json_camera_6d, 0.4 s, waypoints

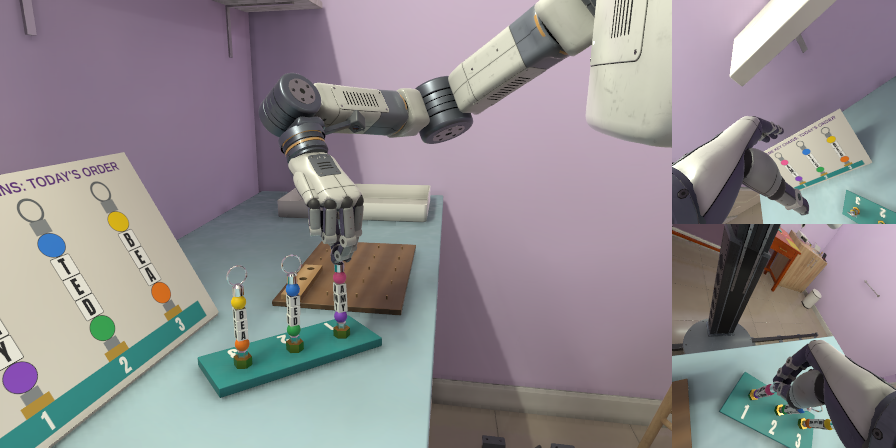R 6 39 714, 3 96 26, 52 21 -83, 0, tips 15 43 123, 23 50 125, 6 51 125, -10 40 64, -21 39 57. L -218 -289 587, 2 97 26, 98 4 -21, 96, tips 15 12 123, 21 -106 124, 4 -106 125, -13 -107 122, -28 -104 102. Camera 364, -2 -97 -26
{"right": {"position": [0.006, 0.039, 0.714], "rotation": [0.854, -0.157, 0.496, 0.520, 0.211, -0.828], "gripper": 0.000, "thumb": [0.015, 0.043, 0.123], "index": [0.023, 0.050, 0.125], "middle": [0.006, 0.051, 0.125], "ring": [-0.010, 0.040, 0.064], "little": [-0.021, 0.039, 0.057]}, "left": {"position": [-0.218, -0.289, 0.587], "rotation": [0.208, -0.258, 0.943, 0.978, 0.036, -0.206], "gripper": 0.096, "thumb": [0.015, 0.012, 0.123], "index": [0.021, -0.106, 0.124], "middle": [0.004, -0.106, 0.125], "ring": [-0.013, -0.107, 0.122], "little": [-0.028, -0.104, 0.102]}}

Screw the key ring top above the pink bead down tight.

{"right": {"position": [0.006, 0.039, 0.714], "rotation": [0.940, 0.067, -0.333, -0.339, 0.254, -0.906], "gripper": 0.000, "thumb": [0.017, 0.059, 0.116], "index": [0.021, 0.042, 0.121], "middle": [0.005, 0.041, 0.120], "ring": [-0.010, 0.040, 0.059], "little": [-0.021, 0.040, 0.054]}, "left": {"position": [-0.217, -0.289, 0.587], "rotation": [0.208, -0.257, 0.944, 0.978, 0.036, -0.206], "gripper": 0.096, "thumb": [0.015, 0.012, 0.123], "index": [0.021, -0.106, 0.124], "middle": [0.004, -0.106, 0.125], "ring": [-0.013, -0.107, 0.122], "little": [-0.028, -0.104, 0.102]}}
